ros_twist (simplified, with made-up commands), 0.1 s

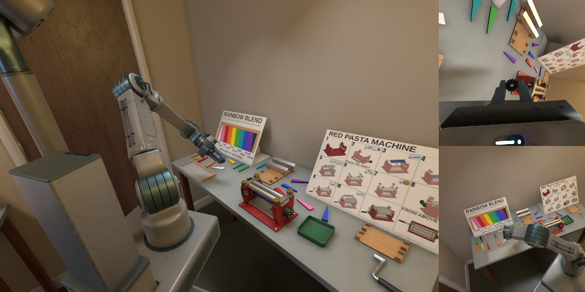R 498 -3 925, 4 -72 -70, 6 -69 72, 25. Base. Camera -308 -415 1371, 82 42 -38, 41 -91 -13

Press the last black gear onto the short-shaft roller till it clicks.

twist: {linear: {x: -0.228, y: -0.184, z: -0.033}, angular: {x: -0.80, y: 0.56, z: 0.61}}
gripper: {position: 0.000}
cmd_vel: {linear: {x: 0.000, y: 0.000}, angular: {z: 0.00}}
